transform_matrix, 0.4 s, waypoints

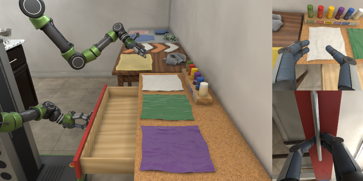R 367 7 730, 100 0 0, 0 1 100, 0, tips 0 -4 142, 12 2 145, -12 3 144. L 669 390 991, 77 -5 -64, -6 -100 0, 44, tips 0 31 146, 12 -30 147, -12 -30 147. Base. Camera 678 -885 1369, -5 89 -45, 100 4 -2
right matrix: 0.001 -0.004 1.000 0.367 1.000 0.007 -0.001 0.007 -0.007 1.000 0.004 0.730; gripper: 0.000; thumb: 0.000 -0.004 0.142; index: 0.012 0.002 0.145; middle: -0.012 0.003 0.144
left matrix: 0.640 -0.062 0.766 0.669 -0.040 -0.998 -0.047 0.390 0.767 0.000 -0.641 0.991; gripper: 0.044; thumb: 0.000 0.031 0.146; index: 0.012 -0.030 0.147; middle: -0.012 -0.030 0.147
base: 0.000 0.000 0.000

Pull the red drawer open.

right matrix: -0.001 -0.004 1.000 0.359 1.000 0.006 0.001 0.008 -0.006 1.000 0.004 0.731; thumb: 0.000 0.002 0.140; index: 0.012 -0.004 0.142; middle: -0.012 -0.002 0.142
left matrix: 0.640 -0.062 0.766 0.669 -0.040 -0.998 -0.047 0.391 0.768 0.000 -0.641 0.991; gripper: 0.043
